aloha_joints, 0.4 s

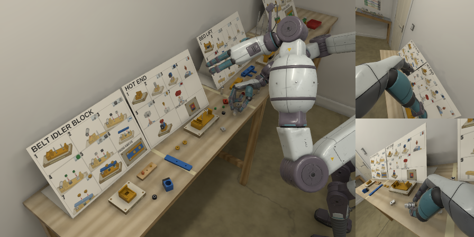R joints 78 37 -73 112 30 -38 97, 675 128 38, -6 78 -62, 100 7 -1, 6, tips 22 40 153, 24 78 154, 9 55 80. L joints 77 51 -11 129 41 -110 116, 697 343 424, 66 -44 -61, -42 -89 19, 119, tips 21 13 152, 30 -130 154, 6 -130 154. Torso joints 423. Base. Camera 399 1344 1017, 33 -68 -65, -90 -44 0
[1.352, 0.882, -0.194, 2.246, 0.720, -1.922, 2.029, 1.00, 0.021, 0.013, 0.152, 0.030, -0.130, 0.154, 0.006, -0.130, 0.154, 1.367, 0.641, -1.272, 1.961, 0.524, -0.671, 1.700, 0.05, 0.022, 0.040, 0.153, 0.024, 0.078, 0.154, 0.009, 0.055, 0.080, 0.423, 0.000, 0.000, 0.000]

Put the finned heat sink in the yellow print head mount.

[1.352, 0.882, -0.193, 2.246, 0.720, -1.921, 2.029, 1.00, 0.021, 0.013, 0.152, 0.030, -0.130, 0.154, 0.006, -0.130, 0.154, 1.386, 0.641, -1.277, 1.972, 0.533, -0.706, 1.692, 0.00, 0.023, 0.044, 0.152, 0.024, 0.074, 0.153, 0.009, 0.055, 0.080, 0.423, 0.000, 0.000, 0.000]
